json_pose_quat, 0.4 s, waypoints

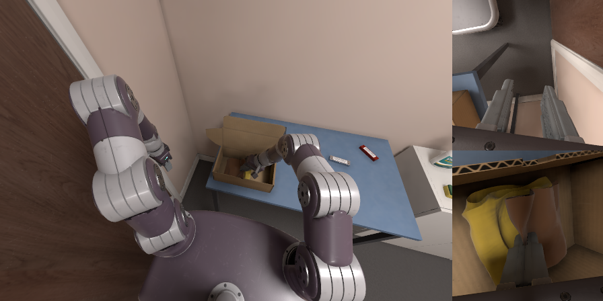R 470 38 845, 0 56 -83, 1 83 56, 3. L 316 376 1002, 1 0 -100, 34 94 0, 37. Base. Camera 12 19 1676, 55 14 -82, 24 -97 0
{"right": {"position": [0.470, 0.038, 0.845], "rotation": [0.002, -0.003, -0.956, -0.295], "gripper": 0.003}, "left": {"position": [0.316, 0.376, 1.002], "rotation": [0.003, 0.174, 0.985, 0.001], "gripper": 0.037}, "base": [0.000, 0.000, 0.000]}

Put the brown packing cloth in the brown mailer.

{"right": {"position": [0.469, 0.032, 0.841], "rotation": [0.004, -0.002, -0.955, -0.298], "gripper": 0.000}}
